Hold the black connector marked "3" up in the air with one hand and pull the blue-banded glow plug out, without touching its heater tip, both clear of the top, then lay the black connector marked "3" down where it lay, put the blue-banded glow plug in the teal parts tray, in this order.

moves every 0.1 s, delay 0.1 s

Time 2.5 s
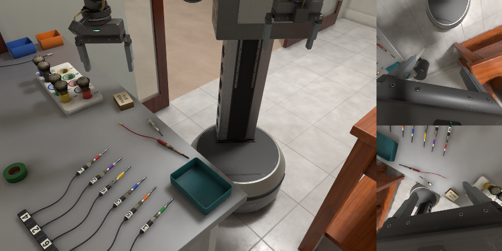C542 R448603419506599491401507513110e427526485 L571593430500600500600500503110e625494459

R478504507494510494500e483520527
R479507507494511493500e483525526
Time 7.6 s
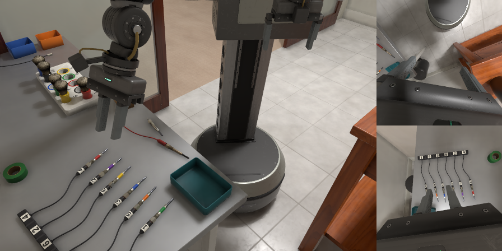C542 R461603355475589462417501556034e454543435 L571594430500600500600500503110e625494458

R500520500e500521500 L500520500e501521501
R501524499e499523500 L500524500e500523499
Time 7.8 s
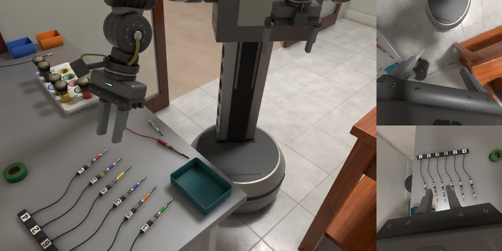C542 R461607355475589462417501556034e454549435 L571598430500600500600500503110e625500458

R501527500e499525500 L501527500e499524497
R500524500e499523500 L500525500e499523498
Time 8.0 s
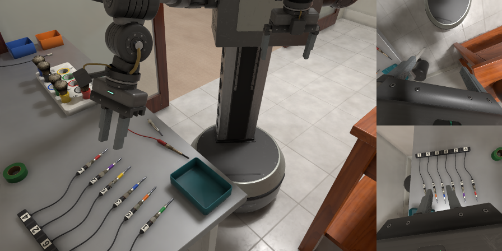C542 R462613355475589462417501556034e454554434 L571604430500600500600500503110e625505458

R500521500e499521500 L500522500e500521500
R500520500e500520500 L500520501e500520500
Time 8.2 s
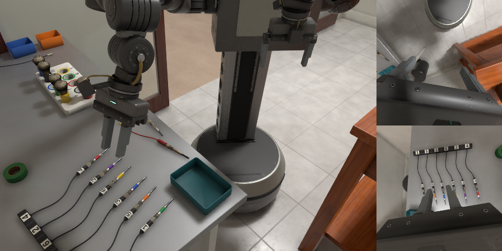C542 R461618355475589462417501556034e453559434 L571609430500600500600500503110e625510458

R500519501e500520500 L501519501e501520501
R500520500e500521500 L500521500e500521500
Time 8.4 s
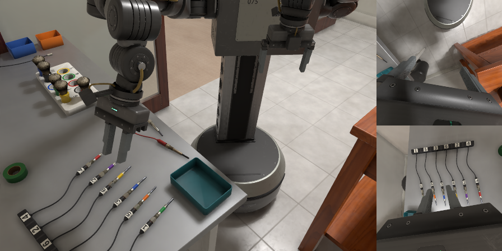C542 R461623355475589462417500556034e453563435 L571613430500600500600500503110e625514458

R500520500e500521500 L500520500e500521500
R500520500e500520500 L500519500e500520501
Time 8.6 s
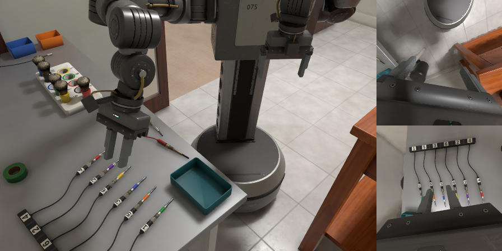C542 R461627355475589462417501556034e453568435 L571618430500600500600500503110e625519458

R500521500e500521500 L500520500e500521500
R501520500e500521500 L501521500e500521500
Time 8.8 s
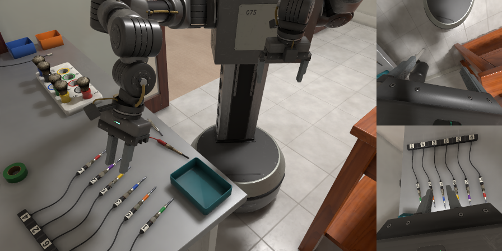C542 R461632355475589462417501556034e453572435 L571622430500600500600500503110e625523458

R501519500e500520500 L500520500e500520500
R500519500e500519500 L500519500e500520500
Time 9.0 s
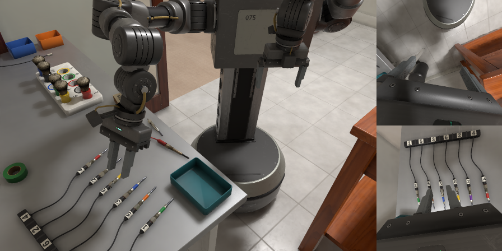C542 R461636355475589462417501556034e453577434 L571627430500600500600500503110e625527458

R500520500e500520500 L500521501e500521500
R500519500e500520501 L500519501e501520502
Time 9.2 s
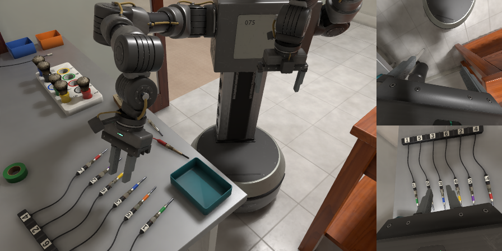C542 R461640355475589462417501556034e454581434 L571631430500600500600500503110e625532458

R500514500e501517501 L500514500e502518504
R500507501e501510501 L500507500e501510503
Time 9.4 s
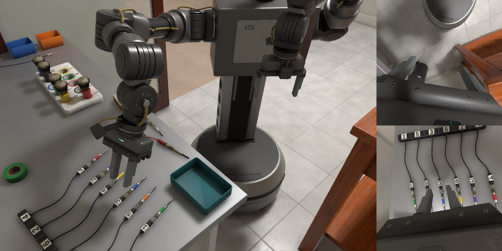C542 R461644355475589462417501556034e454585435 L571635430500600500600500503110e625536458

hold
hold
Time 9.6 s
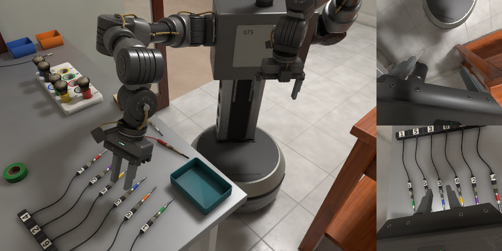C542 R461645355475589462417501556034e454586435 L571636430500600500600500503110e625537459

hold
hold
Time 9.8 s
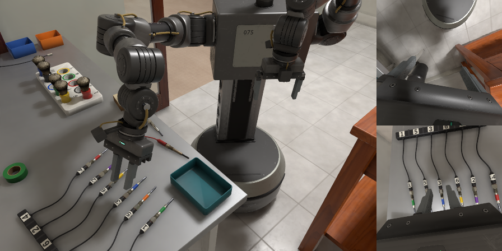C542 R461645355475589462417501556034e454586435 L571636430500600500600500503110e625537459

hold
R499503498 L501500500500491500460
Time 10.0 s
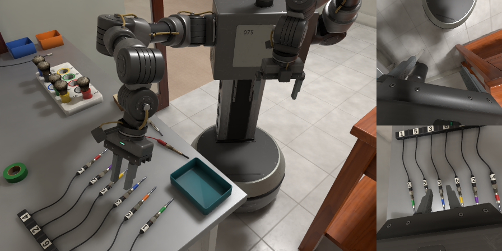C542 R461645355475589462417501556034e454586435 L571636430500600500600500503110e625537459

R498507497e502500498 L501500500500480500460
R497514494501500499500e504500497 L500500500500466500460
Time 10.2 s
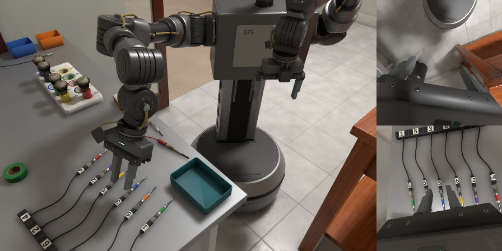C542 R461646354475589462417501556034e454586434 L571636430500600500599500512099e626537458

R496517492e505500496 L499500500500455500460
R496519491501500500500e506502495 L500500500500449500463
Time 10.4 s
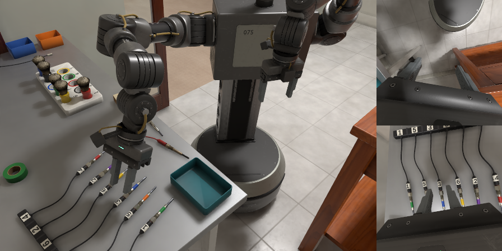C542 R460650353476590463417501556034e455586434 L571636430500600500592500540070e626538456

R496518492501500500500e505507494 L500500500500447500500
R496515493e503509495 L501501500500446500500
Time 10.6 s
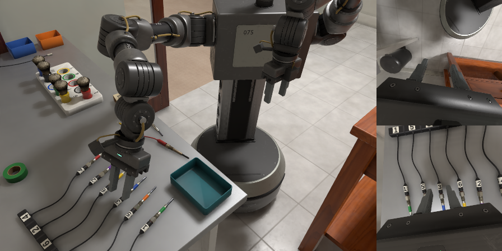C542 R459654351476590464417500556034e457587432 L571636430500600500570500572042e627539454

R496512495e501507497 L500500500500446500500
R498508497 L500500501500446500500
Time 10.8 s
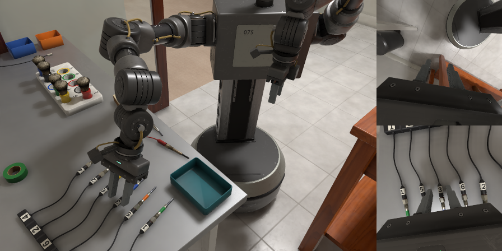C542 R458657349476590464417500556034e457589431 L571636430500600500535500594041e629541452

R499505498500500500466 L500500501500447500500
R500502498 L500500500500447500500
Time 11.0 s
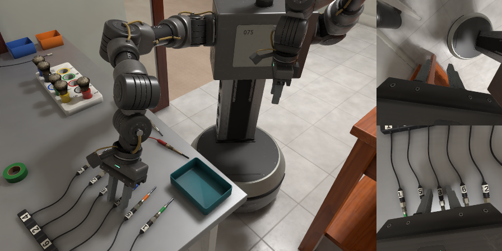C542 R458658349476590464417500556034e457589431 L571636430500600500496500600041e630543450

R500501499 L500500500500447500500e502506494
L501500500500447500500
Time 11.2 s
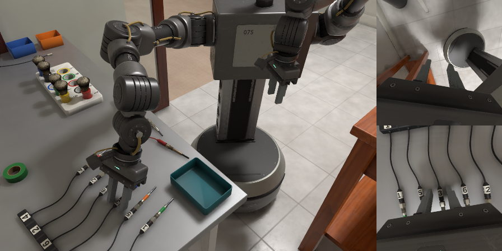C542 R458659349476590464417500556020e457590431 L571636430500600500458500591041e630544448

L500500500500447500500
L500500500500448499500
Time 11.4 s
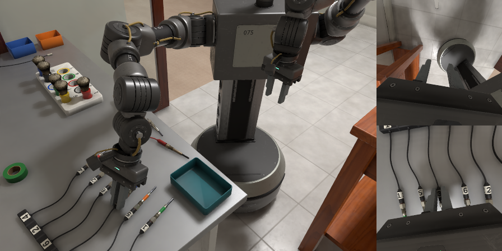C542 R458659349476590464417500556011e457590431 L571636430500600500433500575041e631545448

L500500500500452499500
L500500500500463500500e501503496
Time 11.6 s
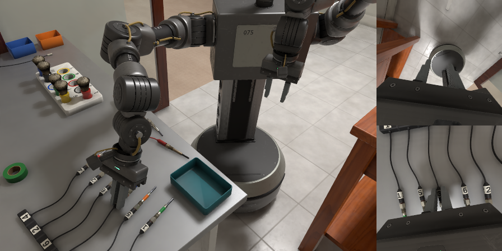C542 R458659349476590464417500556011e457590431 L571636430500600500410500544041e631546446

L501500500500476500500
L501500501500489500500
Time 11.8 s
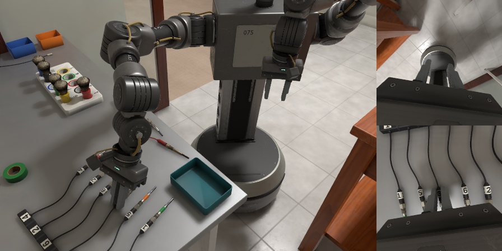C542 R458659349476590464417500556011e457590431 L571636430500600500401500511041e632547445

hold
hold
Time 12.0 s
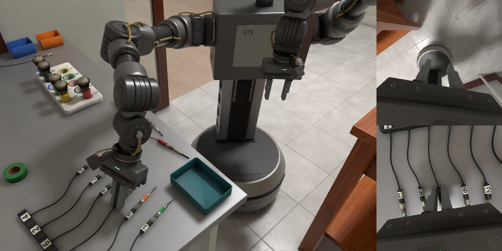C542 R458659349476590464417500556011e457590431 L571636430500600500400500505041e632548444

R500496500 L499499500499500503500
R500491501 L498498500499498507500
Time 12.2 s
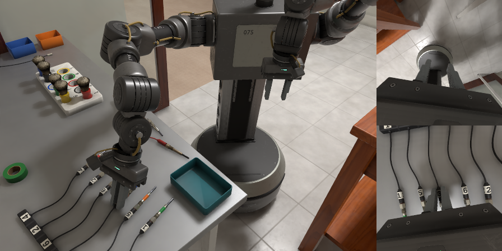C542 R458659349476590464417500556011e457589431 L571636430500600500400500506041e633548444

R501484501 L498497500499497512500
R501480500 L497496499498496515500
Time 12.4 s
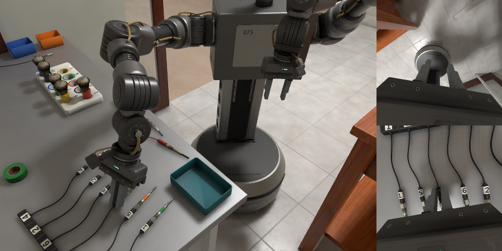C542 R458657349476590464417500556011e458588431 L571635430493600499400493504041e638549443

R502480500500500499500 L494495498498496517500
R502481501 L491495496498496518500
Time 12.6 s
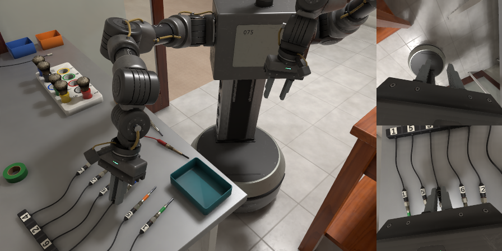C542 R458652349476590464417500556011e458586431 L570635430482598497402482501041e646552441

R505485501500499497500 L484495490498496518500
R508490502500498495500 L478495484498496518500
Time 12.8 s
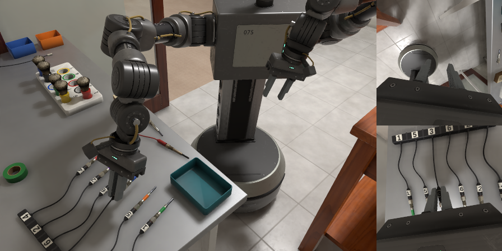C542 R459648349477590464417501556011e459584432 L567634429469595495405469498041e652555439

R509493502500498494500e496494506 L469494476497496519500
R511495503500497493500e495493506 L462494471497495519500
